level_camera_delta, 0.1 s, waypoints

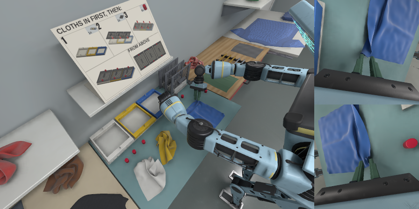R 224 786 702, -7 89 -44, -69 28 67, 17. L 73 785 541, 38 93 -1, 69 -29 -66, 19. Base. Camera 821, -7 76 65, 100 9 0

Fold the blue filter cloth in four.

R502488504504500503504 L495487498503500504500 B501500500
